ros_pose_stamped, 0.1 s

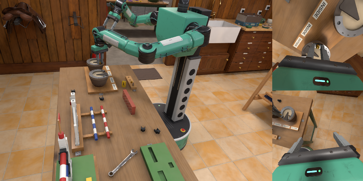R 456 -414 266, 56 12 -82, 20 -98 0, 110. L 643 -81 120, 0 0 -100, 95 31 0, 21. Base. Camera 1030 1105 698, -43 -72 -55, -88 46 9
right_pose: {position: {x: 0.4562, y: -0.4136, z: 0.2664}, orientation: {x: -0.949, y: -0.098, z: -0.299, w: 0.031}}
right_gripper: {position: 0.1100}
left_pose: {position: {x: 0.6426, y: -0.0815, z: 0.1197}, orientation: {x: 0.585, y: 0.811, z: 0.002, w: 0.000}}
left_gripper: {position: 0.0210}
base: {forward: 0.0000, left: 0.0000, turn_left: 0.000}

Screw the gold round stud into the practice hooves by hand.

right_pose: {position: {x: 0.4562, y: -0.4135, z: 0.2663}, orientation: {x: -0.949, y: -0.098, z: -0.299, w: 0.031}}
left_pose: {position: {x: 0.6421, y: -0.0810, z: 0.1196}, orientation: {x: 0.376, y: 0.927, z: 0.001, w: 0.002}}
base: {forward: -0.0001, left: 0.0001, turn_left: 0.000}
